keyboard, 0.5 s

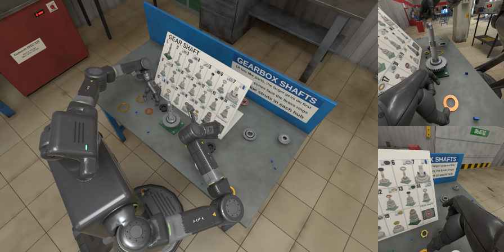R 82 928 538, -9 87 49, 99 0 17, 69, tips 15 -10 124, 15 104 124, 6 44 74, -10 40 66, -21 39 59. L -238 1076 790, -26 87 -43, -84 1 54, 41, tips 14 -8 118, 15 -86 119, 6 -44 74, -10 -40 66, -21 -39 60. Base. Camera 1924, -1 86 51, 100 1 0

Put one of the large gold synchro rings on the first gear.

R> d62 r48 s19 x1 L> a77 f7 w10 e28
